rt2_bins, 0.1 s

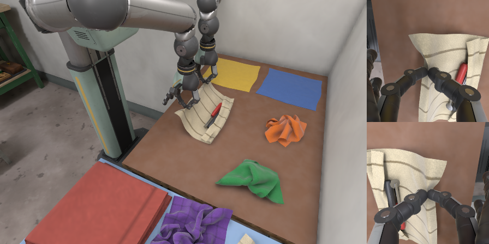R 439 -87 899, 0 -1 -100, -100 -1 0, 0, tips 0 -9 145, 23 82 144, 0 6 146, -23 78 145. L 437 100 898, 0 1 -100, 100 0 0, 0, tips 0 9 145, 23 -77 145, 0 -7 148, -23 -78 145. Base. Camera 726 -655 1429, -34 63 -70, 89 45 -2

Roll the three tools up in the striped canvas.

0 124 128 123 128 128 128 255 128 128 128 128 128 128 128 128 128 128 128 128 124 128 124 128 128 128 255 128 128 128 128 128 128 128 128 128 128 128 128 128 128 128
